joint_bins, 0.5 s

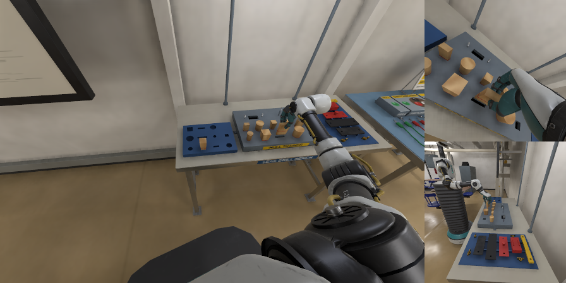R joints 19 52 72 47 -61 2, 483 -617 105, -1 0 -100, 96 -28 -1, 13, tips 15 30 124, 23 59 125, 6 59 125, -10 43 56, -22 42 51. Torso joints 448. Base. Head -23 49. Camera 63 -37 672, 61 -25 -75, -39 -92 0

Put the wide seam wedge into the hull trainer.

130 126 123 130 126 125 0 128 134 125 128 125 127 128 126 127 128 128 128 128 128 128 128 128 128 128 128 128
